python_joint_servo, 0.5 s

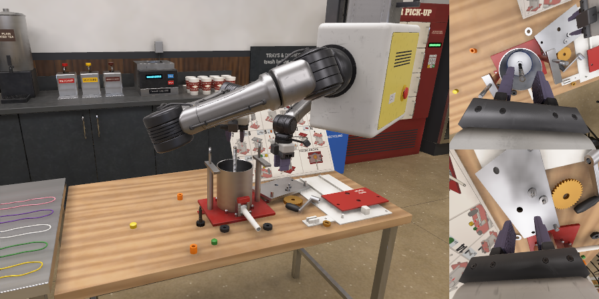R joints 65 40 -109 123 53 -72 31, 330 -144 114, 1 2 -100, -87 50 0, 36. L joints 62 43 -78 132 60 -76 -154, 391 86 280, 20 -35 -91, -87 -50 1, 36. Torso joints 438. Base. Camera -325 1006 631, 60 -73 -33, -77 -64 1
right.servo_j([1.137, 0.704, -1.902, 2.145, 0.928, -1.258, 0.547])
right.gripper.move(0.036)
left.servo_j([1.078, 0.752, -1.354, 2.310, 1.045, -1.332, -2.685])
left.gripper.move(0.036)
torso.move(0.438)
base.move(0.000, 0.000, 0.000)

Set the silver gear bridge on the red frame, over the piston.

right.servo_j([1.177, 0.649, -2.100, 2.154, 0.820, -1.138, -0.042])
left.servo_j([1.079, 0.751, -1.354, 2.311, 1.046, -1.332, -2.684])
